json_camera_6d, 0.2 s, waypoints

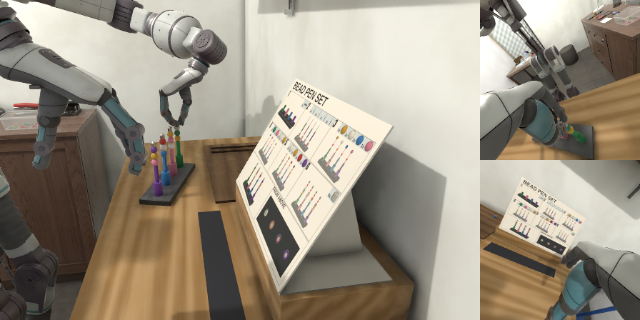R -224 -2 535, 0 93 36, 100 0 -1, 119, tips 21 -14 152, 30 130 154, 6 130 155. L -202 -127 1160, 1 94 35, 90 -16 41, 0, tips 23 -46 152, 34 -69 155, 9 -64 153. Base. Camera 482, -1 -93 -37
{"right": {"position": [-0.224, -0.002, 0.535], "rotation": [0.013, -0.363, 0.932, 1.000, 0.002, -0.013], "gripper": 0.119, "thumb": [0.021, -0.014, 0.152], "index": [0.030, 0.130, 0.154], "middle": [0.006, 0.130, 0.155]}, "left": {"position": [-0.202, -0.127, 1.160], "rotation": [-0.438, -0.309, 0.845, 0.899, -0.165, 0.406], "gripper": 0.000, "thumb": [0.023, -0.046, 0.152], "index": [0.034, -0.069, 0.155], "middle": [0.009, -0.064, 0.153]}, "base": [0.000, 0.000, 0.000]}

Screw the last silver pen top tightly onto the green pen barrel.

{"right": {"position": [-0.225, -0.002, 0.535], "rotation": [0.013, -0.364, 0.931, 1.000, 0.001, -0.013], "gripper": 0.119, "thumb": [0.021, -0.014, 0.152], "index": [0.030, 0.130, 0.154], "middle": [0.006, 0.130, 0.155]}, "left": {"position": [-0.202, -0.128, 1.160], "rotation": [-0.300, -0.353, 0.886, 0.954, -0.120, 0.275], "gripper": 0.000, "thumb": [0.022, -0.055, 0.149], "index": [0.032, -0.061, 0.152], "middle": [0.009, -0.064, 0.153]}, "base": [0.000, 0.000, 0.000]}
